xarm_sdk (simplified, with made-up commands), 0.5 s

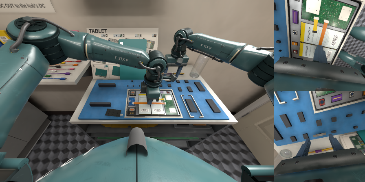R 564 -206 60, 0 -1 -100, 0 100 -1, 62. L 384 -62 33, 0 0 -100, -100 0 0, 0. Base. Head 0 46. Camera 110 0 389, 70 0 -72, 0 -100 0
right.set_servo_cartesian([564.1, -206.2, 60.2, -179.5, 0.2, -179.8])
right.set_gripper_position(481)
left.set_servo_cartesian([384.1, -61.9, 32.7, -179.9, -0.1, -90.2])
left.set_gripper_position(0)
base.move(0.0, 0.0, 0.0)
head.move(0.0, 45.8)

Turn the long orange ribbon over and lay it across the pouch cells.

left.set_servo_cartesian([383.1, -54.7, 47.5, -179.9, -0.1, -90.3])
left.set_gripper_position(108)
base.move(0.2, 0.0, 0.0)
